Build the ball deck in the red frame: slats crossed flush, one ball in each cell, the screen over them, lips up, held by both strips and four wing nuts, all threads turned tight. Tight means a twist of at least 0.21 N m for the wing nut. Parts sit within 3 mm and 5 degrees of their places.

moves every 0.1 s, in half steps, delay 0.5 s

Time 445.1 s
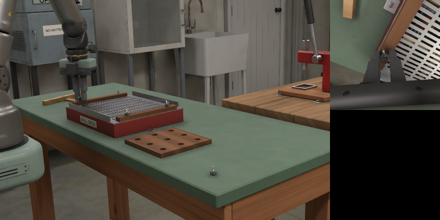C514 R429578612500600500593500464013e409455551

R500500500500598500500
R500502500500598500500
R500502500500598500500
R500502500500598500500
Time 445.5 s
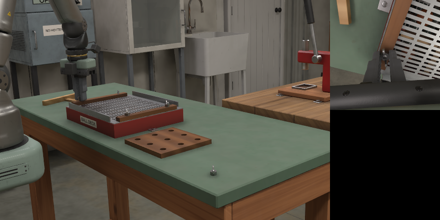C514 R429578612500600500570500429013e407455552

R500502500500598500500
R500502498498598500500
R500502498498594500500
R500502498500588500500
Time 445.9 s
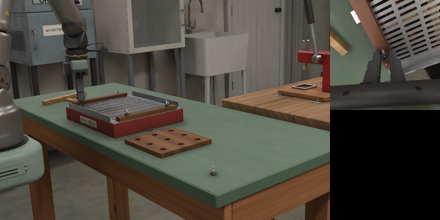C514 R429578612500600500513500401013e404455553

R500502498500574500500
R500502498498558500500
R500502498498540500500
R500502498500524500500
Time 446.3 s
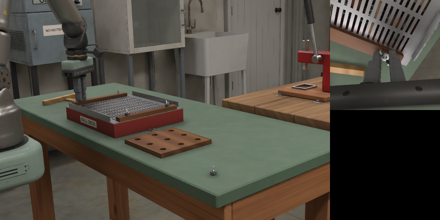C514 R429578612500600500443500418012e401455555

R500502498500514500500
R500502498498510500500
R500502498498510500500
R500502498498512500500
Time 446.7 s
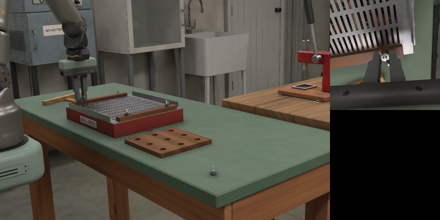C514 R429578612500600500411500454013e399455555

hold
hold
R500502498500506500523
hold
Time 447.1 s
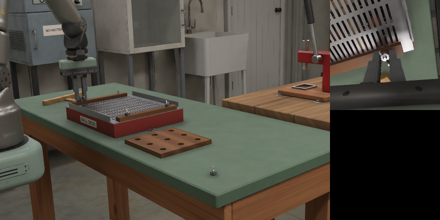C514 R429578612500600500408500461013e399455555

R500502498498504500500
hold
hold
hold
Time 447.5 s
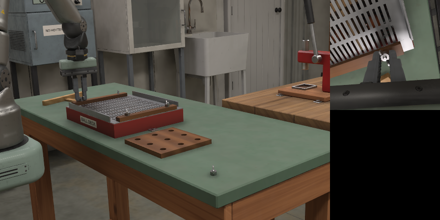C514 R429578612500600500407500464015e399455555

R503478495500498500500
R509458486500492500494
R530462457500474500500
R549480430500458500500
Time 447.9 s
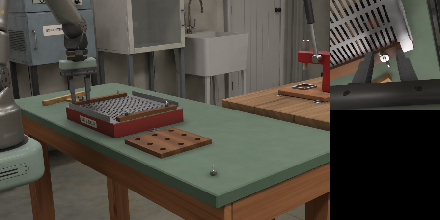C514 R429578612500600500406500466036e399455556

R558492416500452500500
R559498412500450500500
R561500411500450500500
R561500411500450500500
